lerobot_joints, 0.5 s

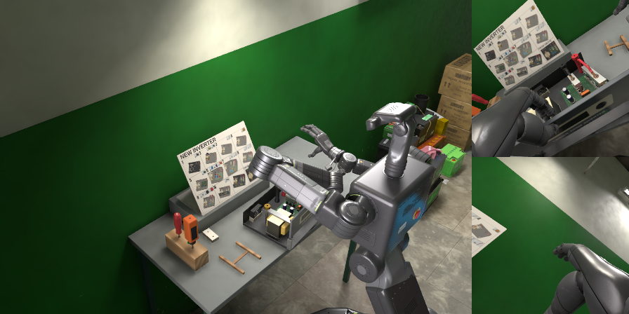R joints 8 41 -21 117 -50 -32 86, 539 -263 236, 91 3 -41, 41 -2 91, 96, tips 16 -22 117, 21 116 118, 4 117 119, -13 117 115, -29 114 95. L joints 107 11 -116 139 54 -89 140, 298 22 164, 3 -6 -100, -99 -11 -3, 2, tips 15 -38 124, 24 -55 126, 6 -55 125, -10 -43 56, -22 -42 51. Torso joints 367. Base. Camera -476 1190 1375, 59 -57 -57, -70 -71 -1
{"right_j1.pos": 7.8, "right_j2.pos": 41.0, "right_j3.pos": -20.9, "right_j4.pos": 116.9, "right_j5.pos": -50.1, "right_j6.pos": -32.2, "right_j7.pos": 86.3, "right_grip.pos": 100, "right_thumb_x.pos": 15.5, "right_thumb_y.pos": -22.4, "right_thumb_z.pos": 117.3, "right_index_x.pos": 21.1, "right_index_y.pos": 115.7, "right_index_z.pos": 118.2, "right_middle_x.pos": 4.3, "right_middle_y.pos": 116.6, "right_middle_z.pos": 119.5, "right_ring_x.pos": -12.5, "right_ring_y.pos": 117.2, "right_ring_z.pos": 115.4, "right_little_x.pos": -28.5, "right_little_y.pos": 114.0, "right_little_z.pos": 95.2, "left_j1.pos": 107.0, "left_j2.pos": 11.1, "left_j3.pos": -115.7, "left_j4.pos": 138.9, "left_j5.pos": 54.4, "left_j6.pos": -89.1, "left_j7.pos": 140.3, "left_grip.pos": 2, "left_thumb_x.pos": 14.9, "left_thumb_y.pos": -37.9, "left_thumb_z.pos": 124.0, "left_index_x.pos": 23.8, "left_index_y.pos": -54.8, "left_index_z.pos": 126.1, "left_middle_x.pos": 6.3, "left_middle_y.pos": -54.9, "left_middle_z.pos": 124.5, "left_ring_x.pos": -9.7, "left_ring_y.pos": -43.4, "left_ring_z.pos": 55.5, "left_little_x.pos": -22.0, "left_little_y.pos": -41.7, "left_little_z.pos": 50.8, "t1.pos": 366.8, "forward.pos": 0.0, "left.pos": 0.0, "turn_left.pos": 0.0}

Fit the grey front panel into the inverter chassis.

{"right_j1.pos": 7.9, "right_j2.pos": 41.1, "right_j3.pos": -21.0, "right_j4.pos": 117.0, "right_j5.pos": -49.9, "right_j6.pos": -32.3, "right_j7.pos": 86.2, "right_grip.pos": 100, "right_thumb_x.pos": 15.0, "right_thumb_y.pos": -22.3, "right_thumb_z.pos": 117.0, "right_index_x.pos": 21.2, "right_index_y.pos": 115.7, "right_index_z.pos": 118.1, "right_middle_x.pos": 4.2, "right_middle_y.pos": 117.3, "right_middle_z.pos": 119.3, "right_ring_x.pos": -12.7, "right_ring_y.pos": 117.3, "right_ring_z.pos": 115.6, "right_little_x.pos": -28.5, "right_little_y.pos": 114.0, "right_little_z.pos": 95.3, "left_j1.pos": 103.4, "left_j2.pos": 12.2, "left_j3.pos": -114.6, "left_j4.pos": 138.9, "left_j5.pos": 52.2, "left_j6.pos": -91.8, "left_j7.pos": 139.1, "left_grip.pos": 0, "left_thumb_x.pos": 19.9, "left_thumb_y.pos": -79.9, "left_thumb_z.pos": 98.0, "left_index_x.pos": 18.2, "left_index_y.pos": -30.1, "left_index_z.pos": 113.2, "left_middle_x.pos": 4.5, "left_middle_y.pos": -35.2, "left_middle_z.pos": 112.1, "left_ring_x.pos": -9.8, "left_ring_y.pos": -43.6, "left_ring_z.pos": 55.4, "left_little_x.pos": -21.6, "left_little_y.pos": -41.7, "left_little_z.pos": 50.8, "t1.pos": 366.4, "forward.pos": 0.0, "left.pos": 0.0, "turn_left.pos": 0.0}
